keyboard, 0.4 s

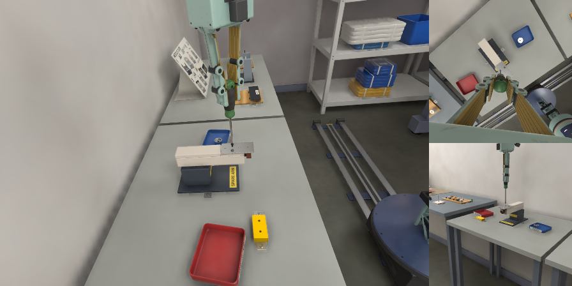R 7 253 563, 0 100 0, 75 0 67, 30. Camera 570, -7 58 81, 99 11 0

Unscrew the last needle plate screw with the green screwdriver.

> f4 e35 x8
